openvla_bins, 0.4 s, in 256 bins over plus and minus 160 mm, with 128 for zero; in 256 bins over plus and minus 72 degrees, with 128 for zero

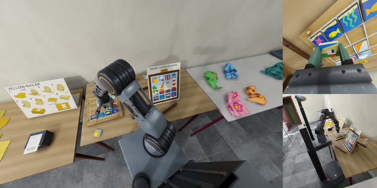R -260 103 756, 1 60 80, -99 -9 8, 48. Base. Camera 753, 0 -60 -80

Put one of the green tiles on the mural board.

42 142 139 128 108 101 118 128 128 128
